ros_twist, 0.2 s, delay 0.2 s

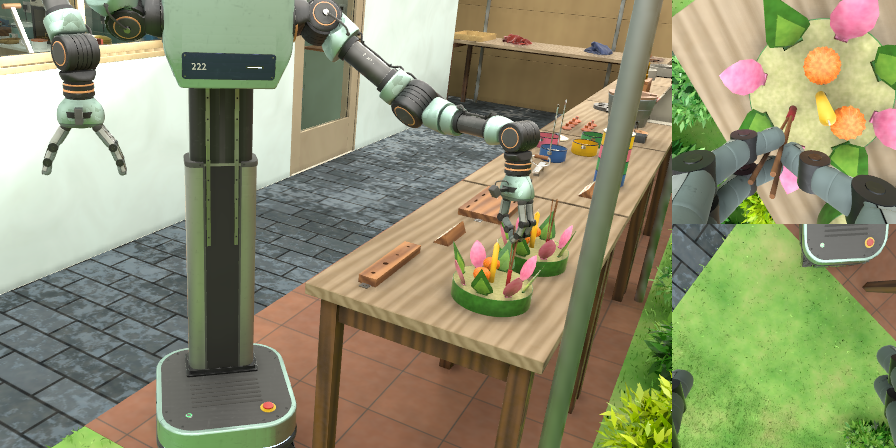R 401 -327 322, 0 0 -100, 0 100 0, 126, tips 0 -75 146, 12 74 147, -12 74 147. L 518 627 176, 14 5 -99, -96 -26 -15, 0, tips 0 6 144, 12 -8 145, -12 -8 146. Base. Camera 1824 -179 763, -89 25 -37, 25 97 6

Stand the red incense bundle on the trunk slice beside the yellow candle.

right_twist: {linear: {x: 0.000, y: 0.000, z: 0.000}, angular: {x: 0.00, y: 0.00, z: 0.00}}
right_gripper: {position: 0.126}
right_thumb: {thumb_x: 0.000, thumb_y: 0.000, thumb_z: 0.000}
right_index: {index_x: 0.000, index_y: 0.000, index_z: 0.000}
right_middle: {middle_x: 0.000, middle_y: 0.000, middle_z: 0.000}
left_twist: {linear: {x: -0.001, y: -0.005, z: -0.002}, angular: {x: 0.00, y: 0.00, z: 0.00}}
left_gripper: {position: 0.000}
left_thumb: {thumb_x: 0.000, thumb_y: 0.000, thumb_z: 0.000}
left_index: {index_x: 0.000, index_y: 0.000, index_z: 0.000}
left_middle: {middle_x: 0.000, middle_y: 0.000, middle_z: 0.000}
cmd_vel: {linear: {x: 0.000, y: 0.000}, angular: {z: 0.00}}
